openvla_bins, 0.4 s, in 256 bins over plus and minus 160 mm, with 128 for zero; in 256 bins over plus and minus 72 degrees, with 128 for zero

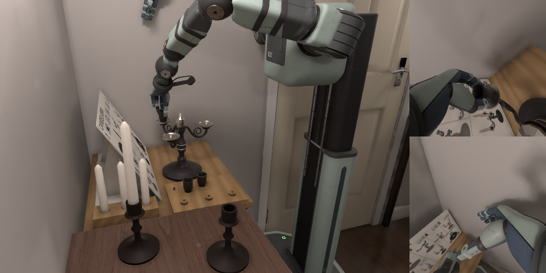R -197 -426 983, -25 97 -2, -36 -7 93, 81, tips 13 -10 103, 18 89 104, 3 90 105, -11 90 102. L -149 -84 1035, 1 93 38, 48 32 -81, 25, tips 13 -21 104, 20 -58 105, 5 -59 105, -9 -34 51. Base. Camera 515, -1 -93 -38

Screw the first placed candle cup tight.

128 128 128 128 128 128 255 128 128 128 128 128 128 128 128 128 128 128 128 128 128 128 129 195 156 33 128 127 127 128 128 128 128 128 128 128 127 126 128 128 128
